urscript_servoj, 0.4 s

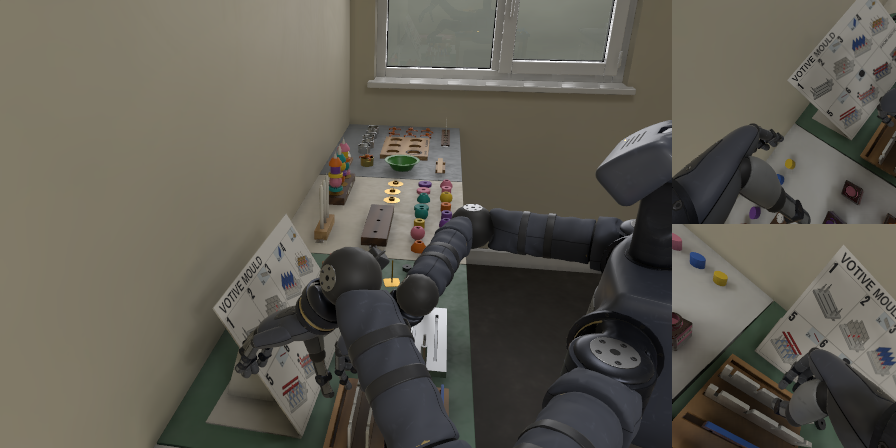R joints 88 -2 -91 94 52 -81 78, 477 168 86, 0 0 -100, 93 36 0, 6, tips 15 32 125, 16 61 126, 6 44 74, -10 40 66, -21 39 60. L joints 95 85 -62 116 86 -88 30, 450 400 277, 0 0 -100, -100 0 0, 96, tips 15 12 123, 21 -106 124, 4 -106 125, -13 -107 122, -28 -104 102. Torso joints 600. Base. Camera 42 937 813, 48 -78 -41, -85 -52 -1
servoj([1.5319, -0.0345, -1.5891, 1.6450, 0.9009, -1.4051, 1.3692]) # right
rq_move(240) # right
set_thumb([0.015, 0.032, 0.125]) # right
set_index([0.016, 0.061, 0.126]) # right
set_middle([0.006, 0.044, 0.074]) # right
set_ring([-0.010, 0.040, 0.066]) # right
set_little([-0.021, 0.039, 0.060]) # right
servoj([1.6616, 1.4813, -1.0768, 2.0160, 1.5034, -1.5382, 0.5238]) # left
rq_move(0) # left
set_thumb([0.015, 0.012, 0.123]) # left
set_index([0.021, -0.106, 0.124]) # left
set_middle([0.004, -0.106, 0.125]) # left
set_ring([-0.013, -0.107, 0.122]) # left
set_little([-0.028, -0.104, 0.102]) # left
set_torso([0.600])
set_base([0.000, 0.000, 0.0000])

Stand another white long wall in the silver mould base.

servoj([1.4983, -0.0336, -1.6151, 1.6377, 0.8653, -1.3794, 1.3719]) # right
rq_move(255) # right
set_thumb([0.015, 0.038, 0.125]) # right
set_index([0.016, 0.057, 0.126]) # right
set_middle([0.006, 0.044, 0.075]) # right
